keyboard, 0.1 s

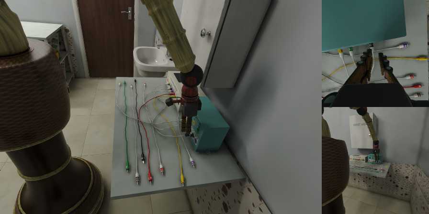R 178 514 528, 15 99 2, 5 1 -100, 19. Base. Camera 604, 7 60 80, 99 -11 0

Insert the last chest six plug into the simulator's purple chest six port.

> a4 r1 s10 i1 e9 z14
